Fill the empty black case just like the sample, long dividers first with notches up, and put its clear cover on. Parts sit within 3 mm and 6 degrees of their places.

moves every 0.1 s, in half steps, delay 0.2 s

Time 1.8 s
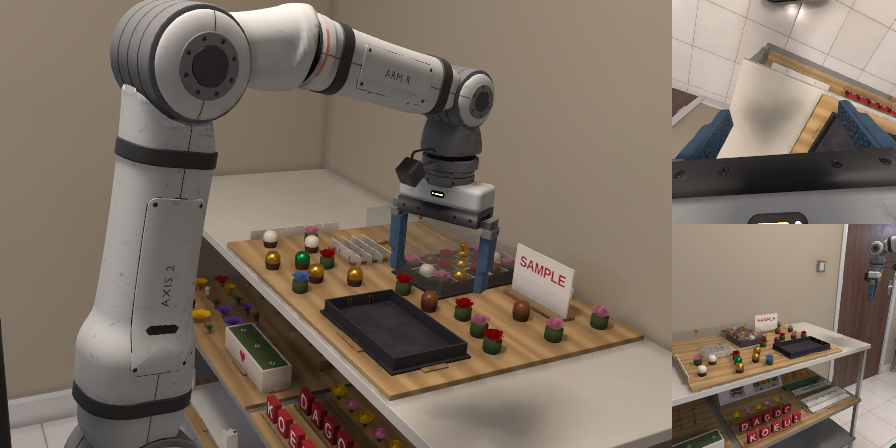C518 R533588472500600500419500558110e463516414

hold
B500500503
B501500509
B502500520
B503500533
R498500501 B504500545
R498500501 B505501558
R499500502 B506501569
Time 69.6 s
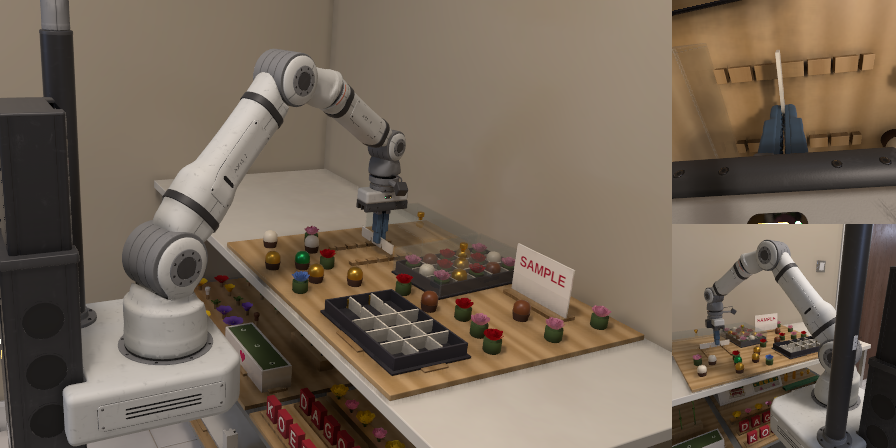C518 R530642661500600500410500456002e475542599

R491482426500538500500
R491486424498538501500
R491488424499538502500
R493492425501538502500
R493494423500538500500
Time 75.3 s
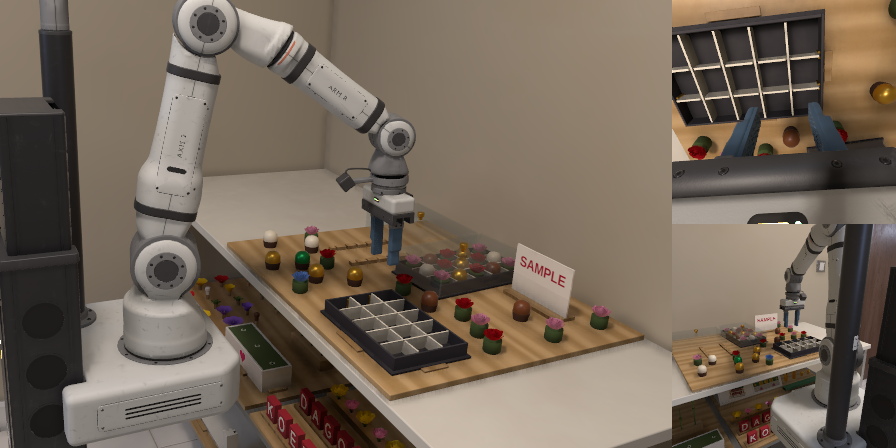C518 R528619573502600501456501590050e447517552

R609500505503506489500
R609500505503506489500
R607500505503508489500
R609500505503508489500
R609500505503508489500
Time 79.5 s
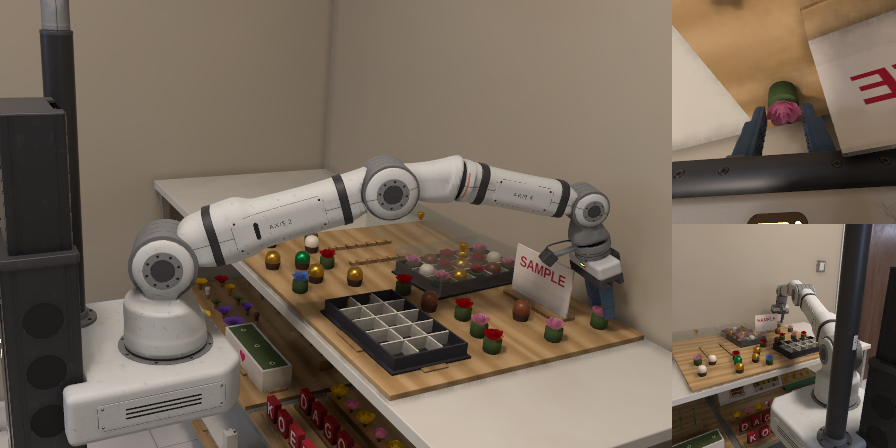C518 R635644578533594508479500598036e523582561

R500472500
R498450501
R498430501
R495424497
R488430495500502500500
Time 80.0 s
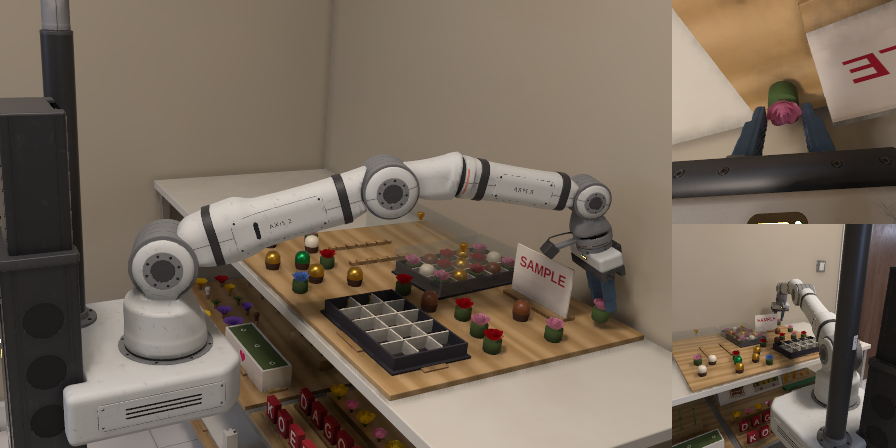C518 R635638578533594508479500598036e523581561

R474444488500506500500
R453462479498508501500
R439474470499510502500
R425484464501514502500
R411494459501516502500
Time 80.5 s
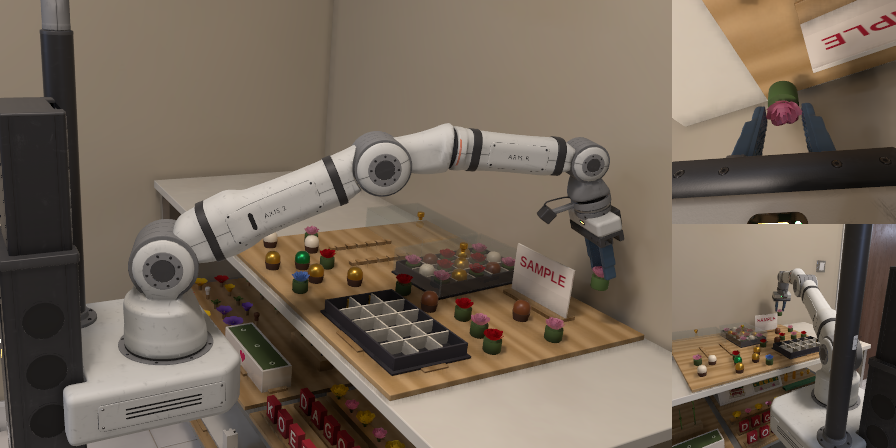C518 R629622576534594506482500598036e517568560

R402496457501518502500
R402498455499518502500
R404502455499518502500
R404502457501518502500
R404500457501518502500
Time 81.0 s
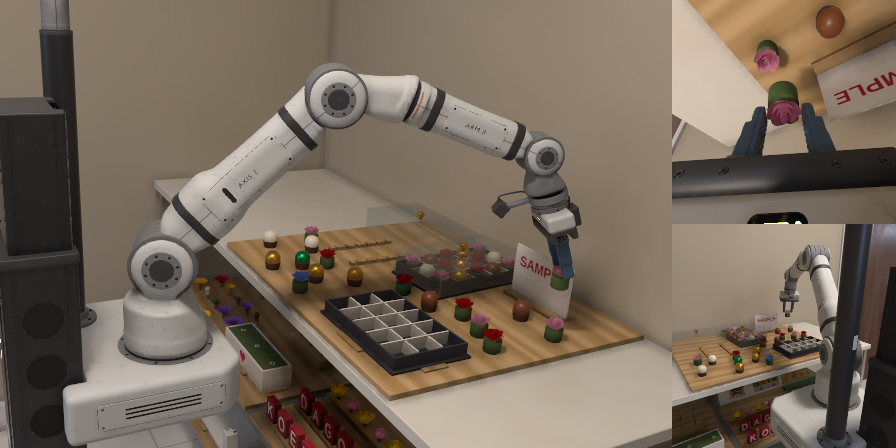C518 R606619565534594501497500600036e496541555

R404500455499518502500
R404500455498518501500
R404500457500518500500
R404500457500518500500
R406504456500518500500
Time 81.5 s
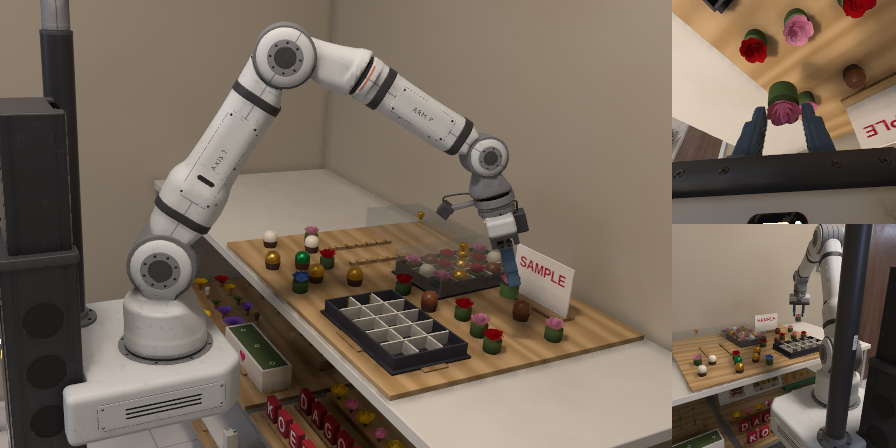C518 R579620553534594495514500599036e475526551

R416512462500516500500
R432522468500512500500
R458536480499508502500
R481546490
R495552497
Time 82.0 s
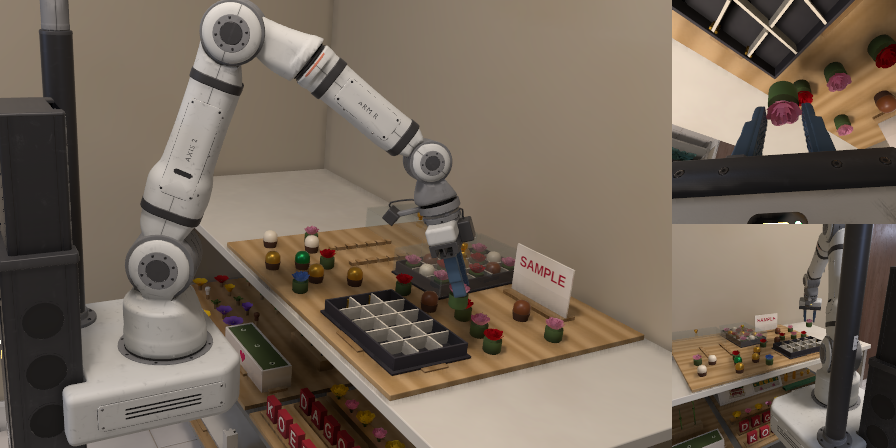C518 R556622543534594491529499596036e457519548

R499548498
R500530500
hold
hold
hold
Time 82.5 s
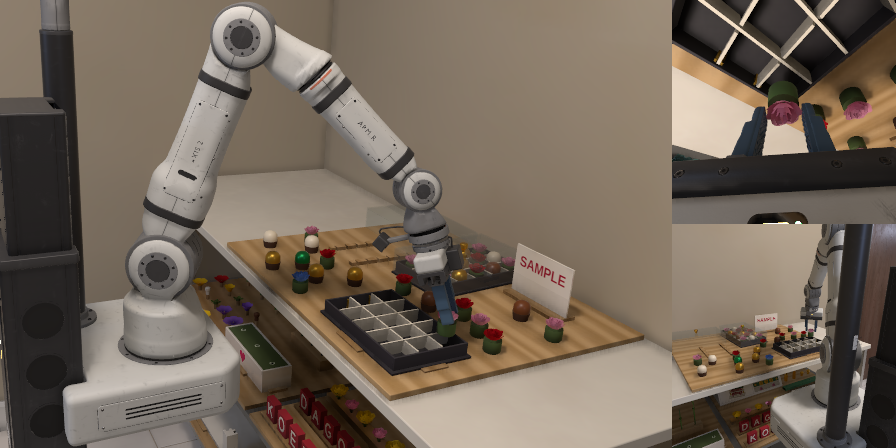C518 R553634541532594489530500595036e462520548

R502510499
R504520499
R504528499
R502528499
R500526500
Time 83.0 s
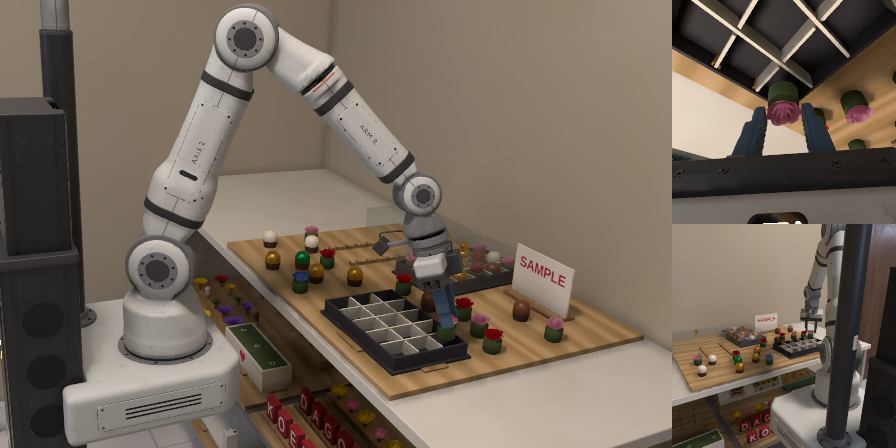C518 R553636541532594489530501595036e464521548

R500522500
hold
hold
R500502500502500499514
hold
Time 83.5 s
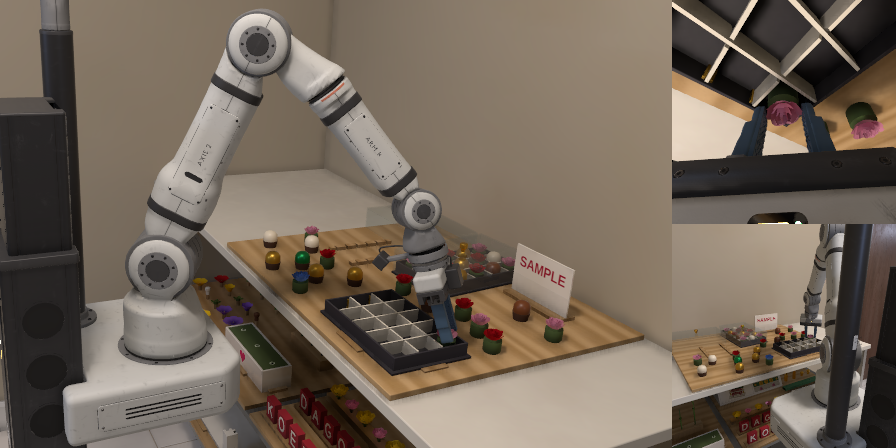C518 R554642541532594489530501595036e468523548

R500502500500500500500
hold
R498496501
R492482502
R487468507
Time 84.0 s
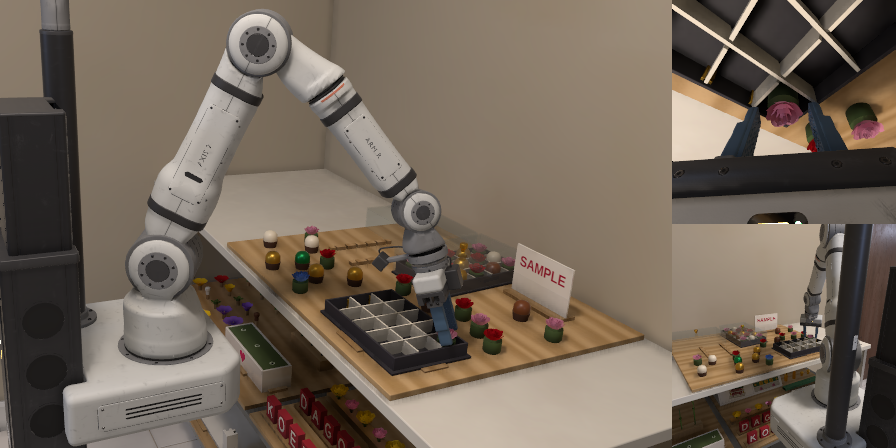C518 R554643541533594490530500595050e468523548

R479468524501500502500
R472478542502500506500
R464486567503500510500
R457490588505500511500
R451492597505500513500
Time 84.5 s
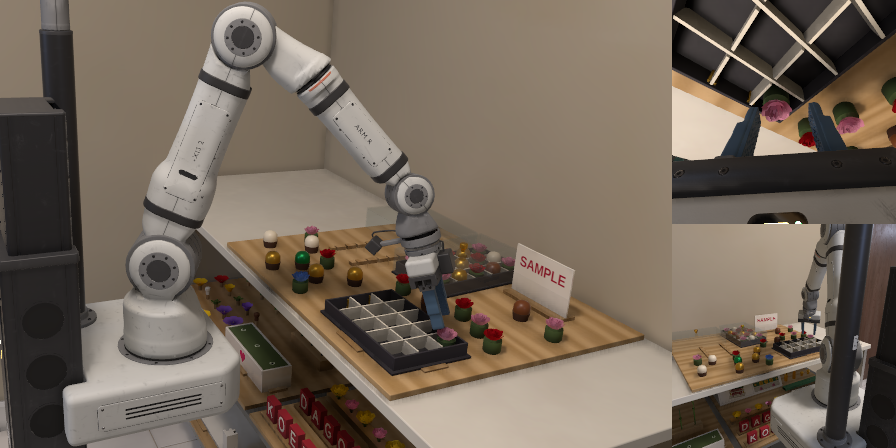C518 R549637546531595490530500595050e461520549

R447492600504500514500
R447492600504500514500
R447492600506500515500
R447494600506500515500
R448494602506500515500
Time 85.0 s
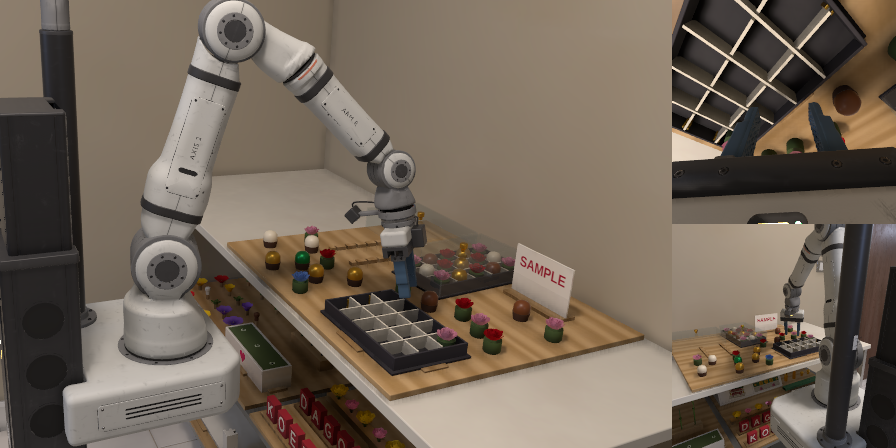C518 R536634572520598493530501595050e455519555

R448492602506500515500
R449492600506500515500
R451496597505500513500
R455502590505500513500
R468512566504500509500
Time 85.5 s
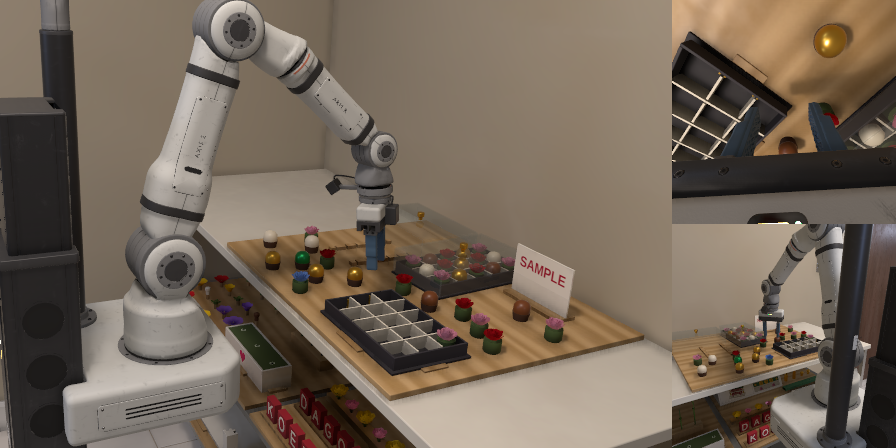C518 R524632596509600496531501595050e453519562

R481524538503500505500
R492518517503500503500
R497506505
hold
hold
